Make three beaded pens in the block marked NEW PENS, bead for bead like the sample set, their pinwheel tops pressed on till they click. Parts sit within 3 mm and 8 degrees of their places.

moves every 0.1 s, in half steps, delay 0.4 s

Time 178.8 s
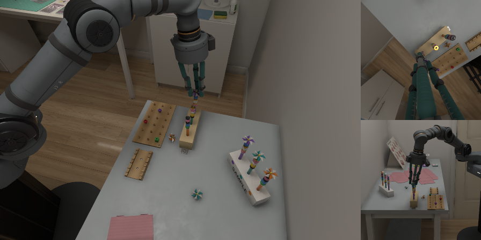C550 R515620386517598495478499402030e454548356

hold
R500500500500500500492
hold
hold
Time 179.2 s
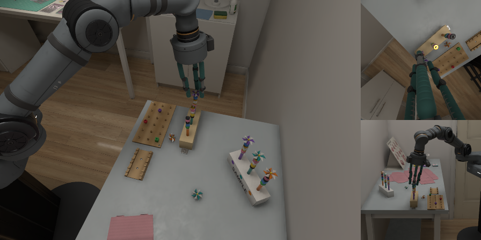C550 R515621387519598494478498402040e453548356

hold
hold
hold
R499500499
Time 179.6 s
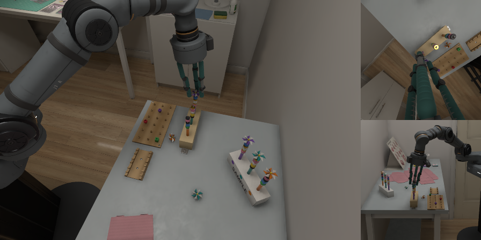C550 R515621387519598494478498403032e453548356

R498500496
hold
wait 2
R501500501500500500503
hold
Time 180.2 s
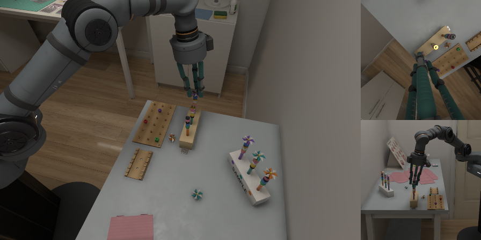C550 R515621386519598494478498403032e453548356

R503500500
hold
hold
hold
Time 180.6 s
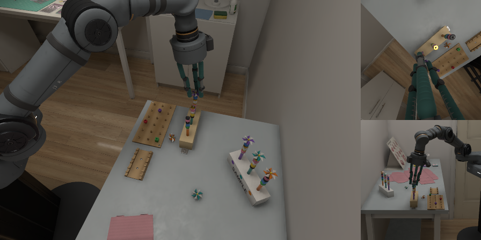C550 R515621386519598494478498403035e453548356

R500500500500500500508
hold
hold
hold
R500498500
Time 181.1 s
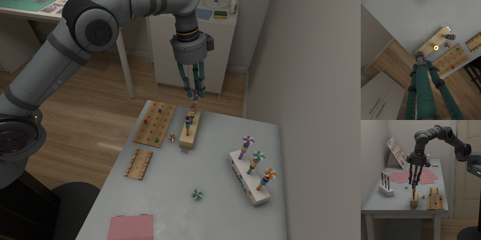C550 R515621386519598494478498403036e453548356

R500486500
R499474499
R488476492
R473486482
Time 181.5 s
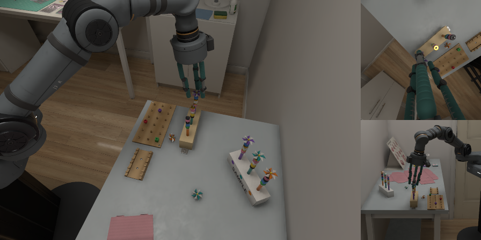C550 R515621386519598494478498403043e453548356

R454498467502502504500
R441512457503506508484
R438534452505508513500
R438552455506508517500
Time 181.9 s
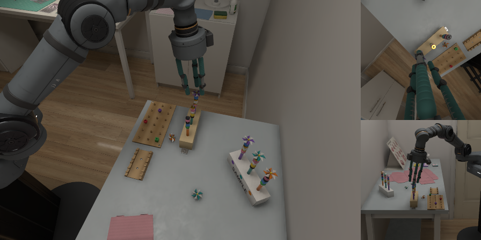C550 R513616385519598494478498402043e452546355

R442568459507510518500
R451576464506510517500e496516463
R460576470505506513500e501522473
R467572477504504510500e502520480
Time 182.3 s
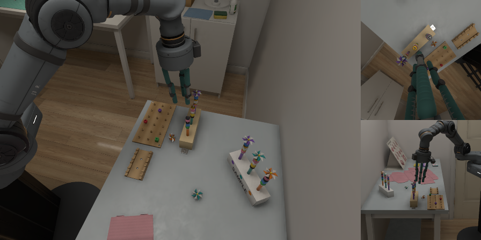C550 R499623375511599496473499404027e445539343

R477556484e501516487
R487538490e503516494
R493518496
hold
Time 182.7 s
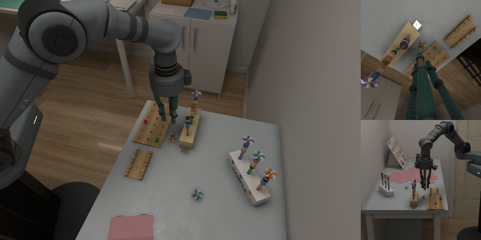C550 R491638369502600499468500405027e444542337

hold
hold
R501480499
R500458500500500500540
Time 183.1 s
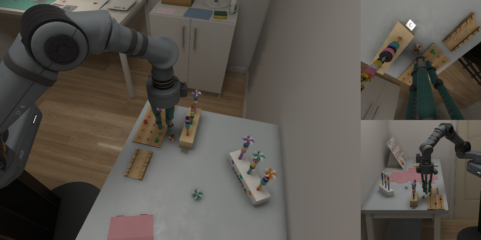C550 R488645367500600500468500405027e444545336

R500434500500500500540
R500422500499500501540
R500430500499500501536
R500452500
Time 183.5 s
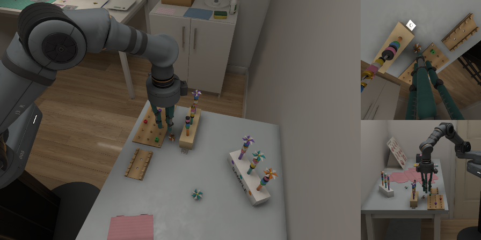C550 R488640367501600500468501405028e443542335

R500478500
hold
R500500500
R500500500
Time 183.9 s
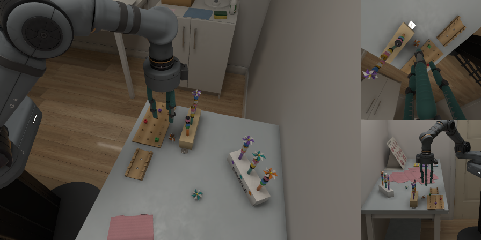C550 R488626366500600500468500405060e441536334

hold
hold
R500520500500500500460
R499542501500500500460
R499566501500500500460
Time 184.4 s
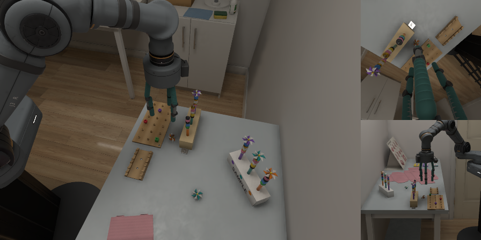C550 R488625367500600500468500405070e441536334

R497578503500500500462
R497568500
R499546501
R500522500
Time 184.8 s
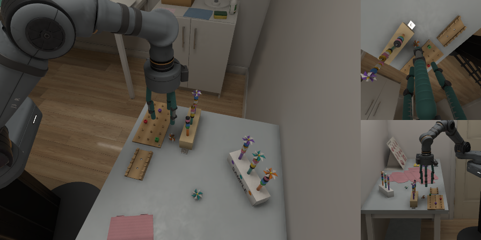C550 R488633367500600500468500405056e442539335

R500506500
hold
hold
R500514500
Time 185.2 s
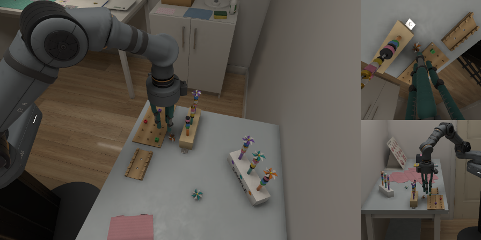C550 R487644367500600499468499405026e445544337

R500526500
R500526500
R500520500
R497512500
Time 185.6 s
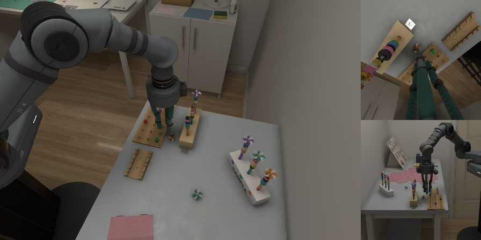C550 R488646367500600500468500405026e445544337

R497506500
R497504500
R496504502
R496504502
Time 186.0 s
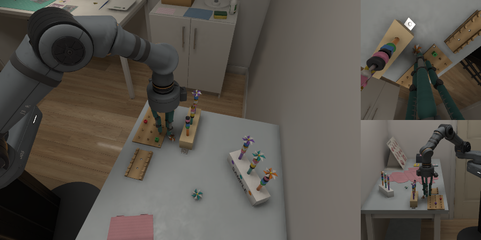C550 R487650367500600500468500405026e446547337

R494506503
R493508502
R494506500
R499498499
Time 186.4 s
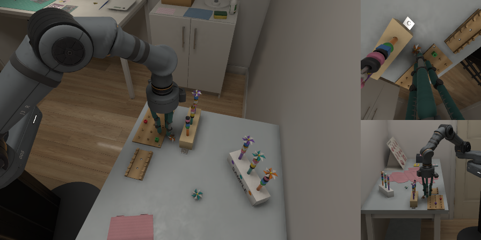C550 R487651367500600500468500405026e445547337

R501488499
R500476500e493496493
R500468500
R500478500
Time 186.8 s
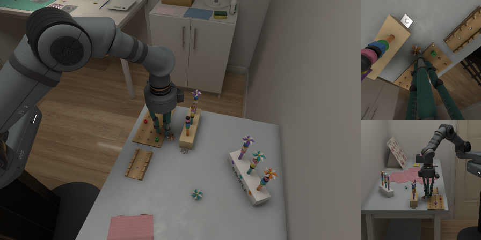C550 R485651368500600500468500405026e445547338

hold
hold
R500500500
R500500500500498500500
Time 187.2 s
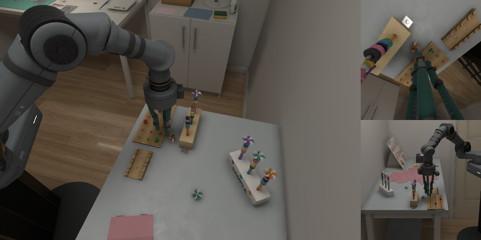C550 R485646367500600500468500405026e443545336

R506512497500488500500
R508522494500478500500
R506522494501474499500
R498514496501476499500
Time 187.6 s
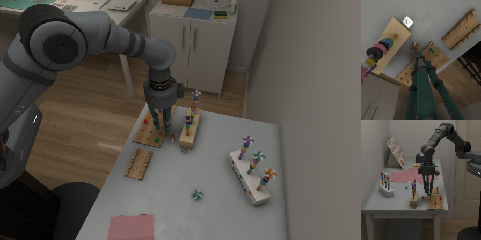C550 R485646367500600500468500405026e443545336

R496508499500484500500
R493506502
R493506502
R492506500
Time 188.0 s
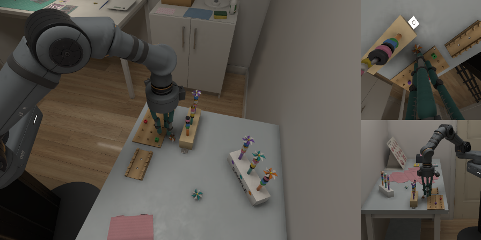C550 R486650366500600500486500401026e445547336

R494508500
R496508502
R497506500
R497504500
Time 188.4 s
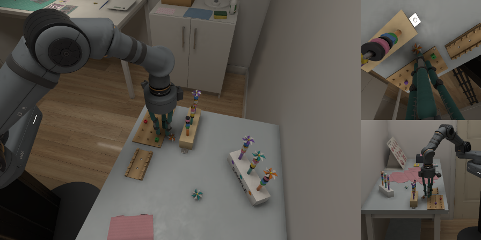C550 R485651367500600500488500401026e444547337

R499502501
hold
R500492500
R500484500
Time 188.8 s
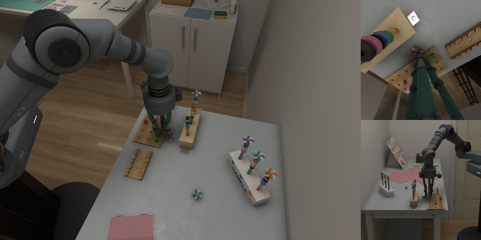C550 R484653367500600500488500401026e444547337

R501472499
R503464500
R503476500
R500492500
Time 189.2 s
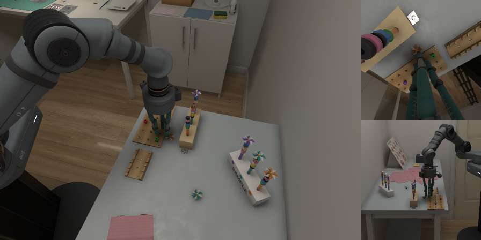C550 R484651367500600500488500401026e443546336

R500500500
hold
R501500499500502500520
R515506493500516500500
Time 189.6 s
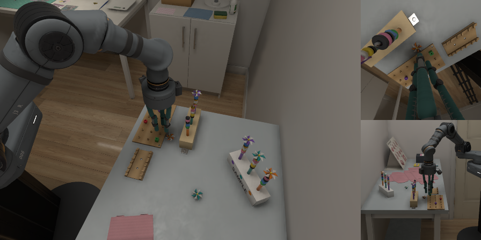C550 R484646367500600500488500401026e442544336

R528512485500532500500
R531514482500538500500
R528512482500536500500
R518506490500522500500
hold
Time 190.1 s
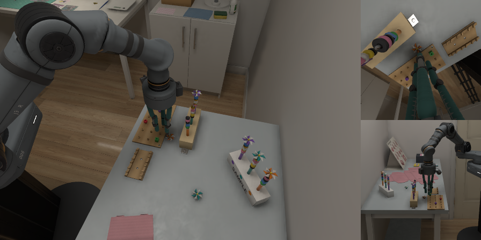C550 R486647366500600500480500402033e445545335

hold
hold
R500512500
R500526500
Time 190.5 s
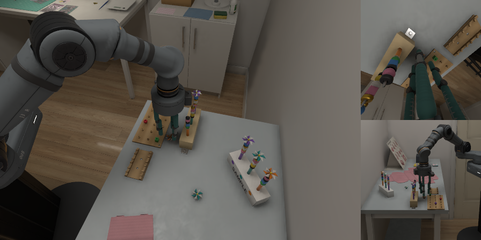C550 R491649363499600500459500409046e448547335

R500528500
R500520500
R499510499
hold
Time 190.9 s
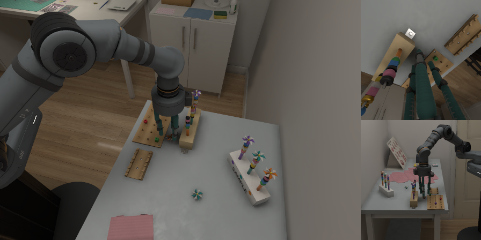C550 R491651363500600500460500408046e448549335

R500500500
R500500500501502499460
R500500500501502499460
R500500500500500500460
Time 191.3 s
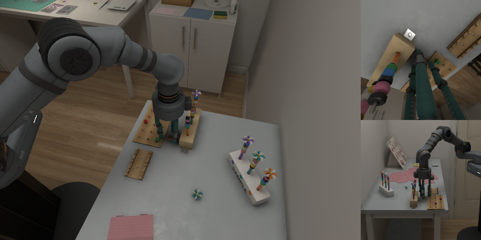C550 R491655363500600500460500408046e449550335

R499500501499498501460
hold
hold
hold
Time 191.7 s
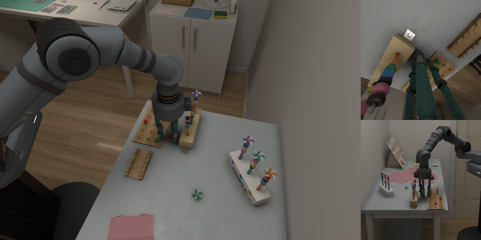C550 R491655363500600500459501409041e448550335

hold
R500498500
R500484500
R501464499
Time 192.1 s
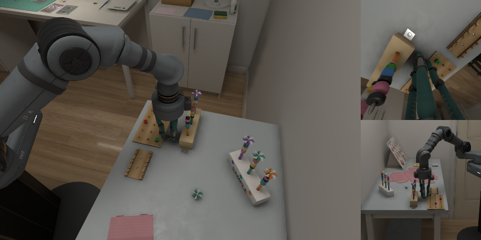C550 R491655363500600500460500409031e449550335

R504440498
R506420497500498500500
R510408496500494500500
R517402494500492500500
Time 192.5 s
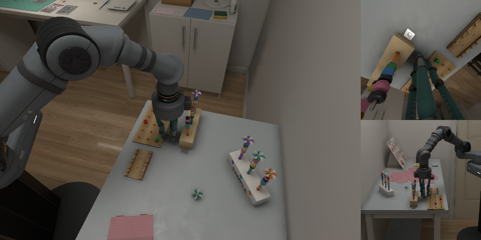C550 R491652363500600500460500408031e448548335

R529406489499490501500
R539416485499490501500
R551434482499494501500
R559450479500496500500
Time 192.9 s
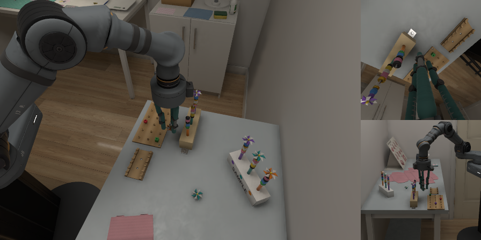C550 R493634362501600501462501407030e445539332

R551472482
R538490486
R521498492
hold
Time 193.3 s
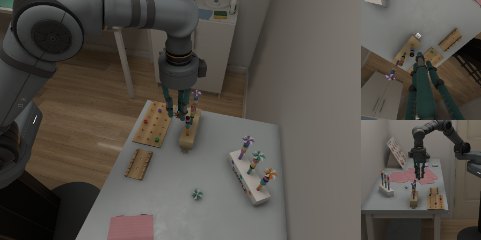C550 R502617358500600501467501405030e450538333

hold
hold
R492504512
R484510523500502500500e493504507
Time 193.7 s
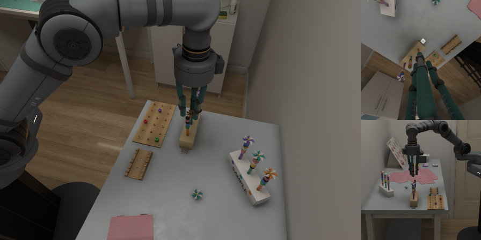C550 R509614356500600501468501405030e454540334

R485516519
R494520506500502500500
R501518499
R506514497
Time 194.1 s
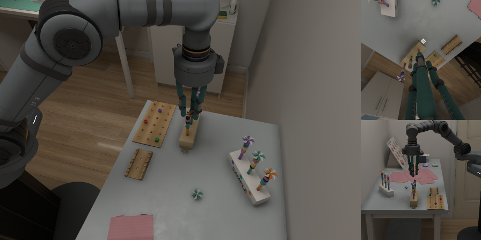C550 R508615357500600501468501405030e453541334

R504512496
R504510496
R503508497
hold
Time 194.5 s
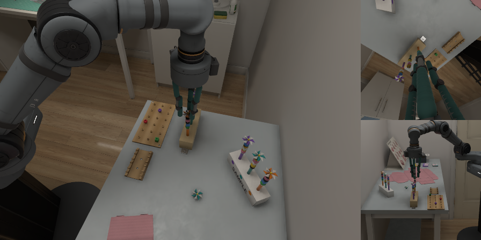C550 R507619359500600500467500406030e453542334

R500500500503500503500
R501492501506500503500
R501492501506500500500
hold
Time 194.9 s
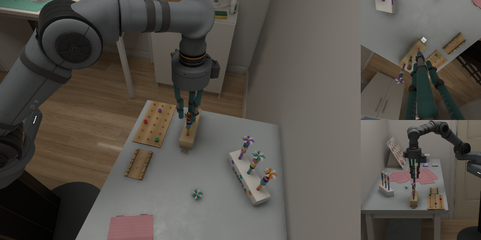C550 R507619358501600501467501406030e453542334

hold
hold
R500504503501544501500
R499508504502582504500
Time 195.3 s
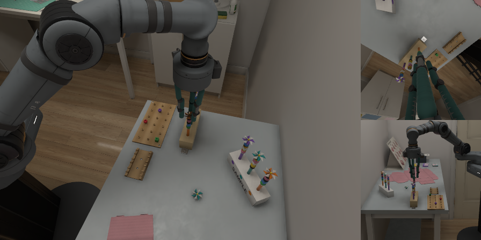C550 R507619358500600503466503406030e453542333

R499506504500558503500
R499502504500520500510
R500502503497502500500
R501502501494500500500
